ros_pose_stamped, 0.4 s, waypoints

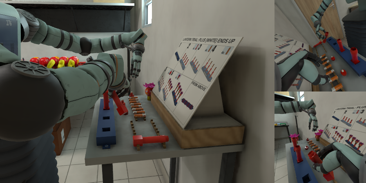R 423 33 906, -34 56 -75, 83 55 4, 17, tips 12 25 104, 18 54 105, 4 55 105. L 521 271 933, -24 -3 -97, -12 99 0, 39, tips 13 -14 104, 18 -66 105, 3 -66 105. Base. Camera 405 -629 1107, 14 95 -28, 99 -15 0
right_pose: {position: {x: 0.4234, y: 0.0328, z: 0.9062}, orientation: {x: -0.438, y: -0.828, z: -0.181, w: 0.300}}
right_gripper: {position: 0.0174}
right_thumb: {thumb_x: 0.0124, thumb_y: 0.0247, thumb_z: 0.1040}
right_index: {index_x: 0.0179, index_y: 0.0541, index_z: 0.1047}
right_middle: {middle_x: 0.0035, middle_y: 0.0554, middle_z: 0.1046}
left_pose: {position: {x: 0.5209, y: 0.2709, z: 0.9329}, orientation: {x: 0.059, y: -0.991, z: 0.007, w: 0.122}}
left_gripper: {position: 0.0393}
left_thumb: {thumb_x: 0.0130, thumb_y: -0.0138, thumb_z: 0.1040}
left_index: {index_x: 0.0178, index_y: -0.0655, index_z: 0.1051}
left_middle: {middle_x: 0.0034, middle_y: -0.0657, middle_z: 0.1048}
base: {forward: 0.0000, left: 0.0000, turn_left: 0.000}

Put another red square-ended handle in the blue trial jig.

right_pose: {position: {x: 0.4104, y: 0.0417, z: 0.9148}, orientation: {x: -0.560, y: -0.661, z: -0.328, w: 0.377}}
right_gripper: {position: 0.0027}
right_thumb: {thumb_x: 0.0136, thumb_y: 0.0304, thumb_z: 0.1022}
right_index: {index_x: 0.0176, index_y: 0.0498, index_z: 0.1036}
right_middle: {middle_x: 0.0035, middle_y: 0.0539, middle_z: 0.1041}
left_pose: {position: {x: 0.5208, y: 0.2708, z: 0.9330}, orientation: {x: 0.059, y: -0.991, z: 0.007, w: 0.122}}
left_gripper: {position: 0.0398}
left_thumb: {thumb_x: 0.0123, thumb_y: -0.0130, thumb_z: 0.1039}
left_index: {index_x: 0.0177, index_y: -0.0660, index_z: 0.1051}
left_middle: {middle_x: 0.0034, middle_y: -0.0659, middle_z: 0.1048}
base: {forward: 0.0000, left: -0.0001, turn_left: 0.000}
